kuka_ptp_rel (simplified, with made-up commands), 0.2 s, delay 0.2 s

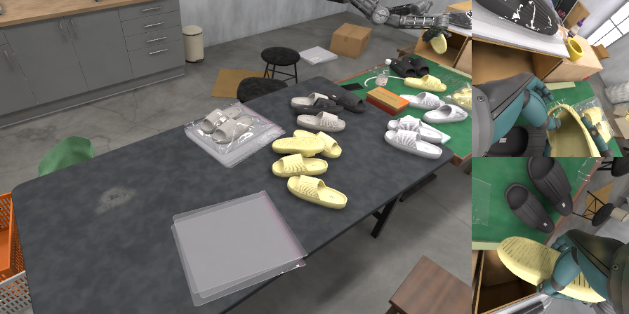R joints 56 -2 -32 43 74 -89 152, 637 76 241, 22 94 -27, -67 -6 -74, 68, tips 16 3 124, 21 87 126, 4 85 126, -12 83 122. L joints 15 14 -19 105 5 -64 114, 636 139 238, 60 -67 -43, -51 -74 45, 41, tips 15 -18 125, 21 -74 126, 4 -74 125, -12 -75 122. Torso joints 386. Base. Camera 819 -2374 1053, -44 59 -68, 80 60 1

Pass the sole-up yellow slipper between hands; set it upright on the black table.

R: GRIP(53.1)
L: PTP_REL {A1 0.51, A2 -0.29, A3 -0.01, A4 -1.36, A5 0.03, A6 0.78, A7 -0.22}
L: GRIP(25.6)
L: SET_thumb({thumb_x 0.1, thumb_y -2.6, thumb_z 0.0})
L: SET_index({index_x 0.0, index_y 4.0, index_z 0.0})
L: SET_middle({middle_x 0.0, middle_y 3.0, middle_z 0.0})
L: SET_ring({ring_x 0.0, ring_y 3.1, ring_z 0.0})
